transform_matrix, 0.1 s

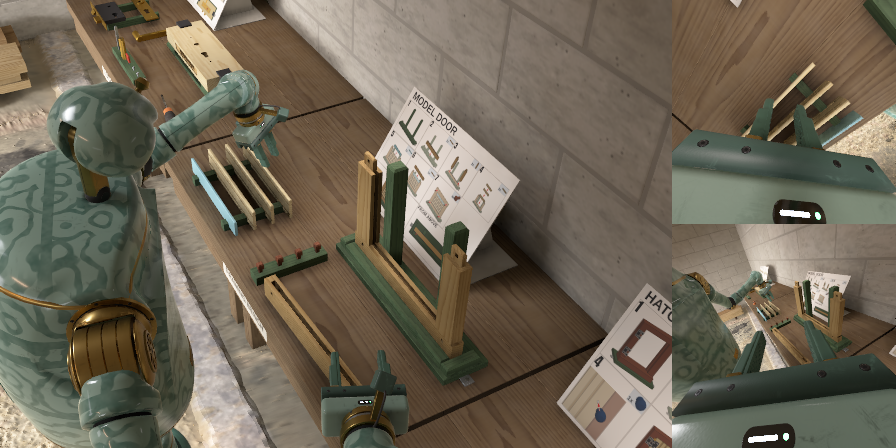R 387 -295 420, 17 97 -16, 99 -17 -1, 54. L 390 584 151, 29 2 -96, -68 -70 -22, 30. Base. Camera 187 -1024 1323, 17 74 -65, 98 -22 0
right matrix: 0.037 0.986 0.165 0.387 0.156 -0.169 0.973 -0.295 0.987 -0.010 -0.160 0.420; gripper: 0.054
left matrix: 0.676 -0.680 0.286 0.390 -0.714 -0.700 0.024 0.584 0.184 -0.220 -0.958 0.151; gripper: 0.030
base: 0.000 0.000 0.000

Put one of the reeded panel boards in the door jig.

right matrix: 0.037 0.986 0.165 0.387 0.157 -0.168 0.973 -0.295 0.987 -0.010 -0.161 0.420
left matrix: 0.480 -0.858 0.185 0.388 -0.850 -0.507 -0.143 0.601 0.217 -0.088 -0.972 0.141
